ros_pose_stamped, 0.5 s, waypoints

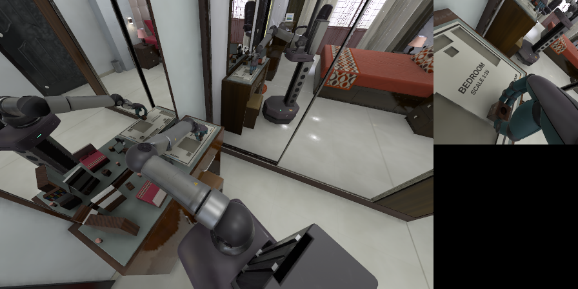R 636 -238 60, 0 -2 -100, 44 -90 2, 30, tips 15 22 125, 24 67 126, 7 67 126, -10 43 56, -22 42 51. Base. Head -38 48. Camera 5 106 775, 53 -41 -75, -61 -79 0
pose: {position: {x: 0.6361, y: -0.2384, z: 0.0600}, orientation: {x: 0.974, y: 0.227, z: -0.001, w: 0.012}}
gripper: {position: 0.0297}
thumb: {thumb_x: 0.0151, thumb_y: 0.0223, thumb_z: 0.1246}
index: {index_x: 0.0240, index_y: 0.0670, index_z: 0.1256}
middle: {middle_x: 0.0067, middle_y: 0.0670, middle_z: 0.1257}
ring: {ring_x: -0.0098, ring_y: 0.0428, ring_z: 0.0556}
little: {little_x: -0.0217, little_y: 0.0415, little_z: 0.0510}
base: {forward: 0.0000, left: 0.0000, turn_left: 0.000}
head: {pan: -0.657, tilt: 0.843}

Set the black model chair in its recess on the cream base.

pose: {position: {x: 0.6349, y: -0.2299, z: 0.0751}, orientation: {x: 0.976, y: 0.218, z: -0.002, w: 0.013}}
gripper: {position: 0.0409}
thumb: {thumb_x: 0.0150, thumb_y: 0.0190, thumb_z: 0.1246}
index: {index_x: 0.0241, index_y: 0.0755, index_z: 0.1256}
middle: {middle_x: 0.0068, middle_y: 0.0756, middle_z: 0.1258}
ring: {ring_x: -0.0097, ring_y: 0.0404, ring_z: 0.0624}
little: {little_x: -0.0217, little_y: 0.0403, little_z: 0.0575}
base: {forward: -0.0002, left: -0.0002, turn_left: 0.000}
head: {pan: -0.655, tilt: 0.843}
